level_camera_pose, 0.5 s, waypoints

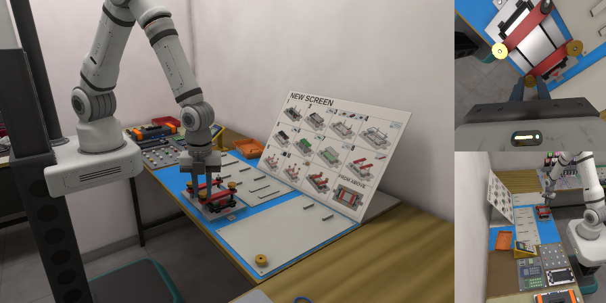R -83 415 742, 0 100 0, 100 0 -5, 25. Base. Camera 1305, -1 37 93, 100 3 0
R479604435500600500600500495025 B500500500

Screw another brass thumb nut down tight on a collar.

R480604435500600501536501407015
